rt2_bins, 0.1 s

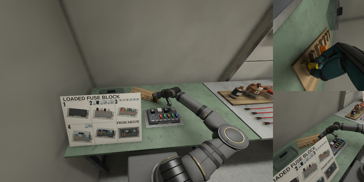R 562 -69 39, 49 -21 -85, 39 92 0, 6, tips 13 29 104, 18 47 106, 3 47 105. Base. Camera 24 151 596, 75 -7 -66, -9 -100 0

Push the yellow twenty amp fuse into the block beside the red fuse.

0 127 128 132 128 128 128 255 128 128 128 128 127 128 128 127 128 128 128 128
